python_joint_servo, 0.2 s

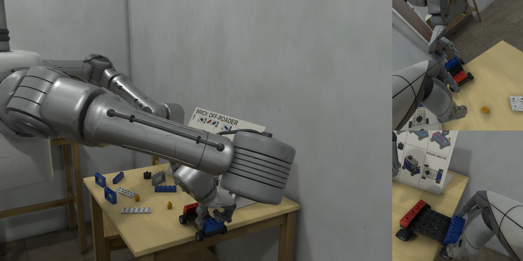R joints 53 62 -74 120 -151 56 -79, 533 -159 41, 4 34 -94, 99 -13 -1, 39, tips 12 12 134, 16 87 135, 7 47 79, -10 44 71. L joints 79 46 -92 112 90 -37 -18, 547 26 91, 0 7 -100, 7 99 7, 19, tips 15 -26 134, 17 -75 135, 6 -47 80, -11 -43 71. Torso joints 710. Base. Camera -83 -928 566, 57 78 -25, 81 -59 0
right.servo_j([0.923, 1.088, -1.290, 2.091, -2.636, 0.971, -1.386])
right.gripper.move(0.039)
right.move_thumb(0.012, 0.012, 0.134)
right.move_index(0.016, 0.087, 0.135)
right.move_middle(0.007, 0.047, 0.079)
right.move_ring(-0.010, 0.044, 0.071)
left.servo_j([1.377, 0.811, -1.612, 1.953, 1.579, -0.654, -0.312])
left.gripper.move(0.019)
left.move_thumb(0.015, -0.026, 0.134)
left.move_index(0.017, -0.075, 0.135)
left.move_middle(0.006, -0.047, 0.080)
left.move_ring(-0.011, -0.043, 0.071)
torso.move(0.710)
base.move(0.000, 0.000, 0.000)

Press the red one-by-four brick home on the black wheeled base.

right.gripper.move(0.023)
right.move_thumb(0.015, 0.049, 0.127)
right.move_index(0.020, 0.053, 0.127)
right.move_middle(0.007, 0.047, 0.076)
right.move_ring(-0.010, 0.044, 0.068)
left.move_thumb(0.014, -0.025, 0.134)
left.move_ring(-0.011, -0.043, 0.070)
